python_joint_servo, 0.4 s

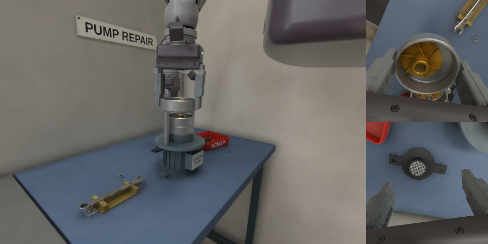R joints -13 55 21 74 0 29 -9, 509 -84 155, 1 0 -100, -38 92 0, 94. L joints -19 37 8 133 -31 2 -19, 322 104 222, 0 2 -100, 93 36 1, 82. Torso joints 858. Base. Camera 56 447 276, 58 -79 -23, -80 -60 3
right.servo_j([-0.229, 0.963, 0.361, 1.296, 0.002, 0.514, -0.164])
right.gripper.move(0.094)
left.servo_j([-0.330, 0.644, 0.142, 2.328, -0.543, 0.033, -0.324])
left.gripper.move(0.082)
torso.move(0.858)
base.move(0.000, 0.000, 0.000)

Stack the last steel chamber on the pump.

right.servo_j([-0.189, 1.170, 0.324, 1.118, 0.000, 0.520, 0.064])
left.servo_j([-0.411, 0.777, -0.180, 2.378, -0.029, 0.168, -0.817])
left.gripper.move(0.069)
